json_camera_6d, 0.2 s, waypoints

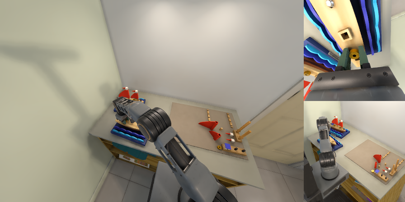R -201 145 765, -2 69 72, -50 62 -60, 25. Base. Camera 1556, 0 -70 -71
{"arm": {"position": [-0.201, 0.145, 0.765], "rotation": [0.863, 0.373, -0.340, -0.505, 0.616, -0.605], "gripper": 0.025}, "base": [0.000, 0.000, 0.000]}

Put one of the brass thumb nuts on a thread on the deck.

{"arm": {"position": [-0.202, 0.145, 0.766], "rotation": [0.865, 0.373, -0.335, -0.501, 0.616, -0.607], "gripper": 0.001}, "base": [0.000, 0.000, 0.000]}
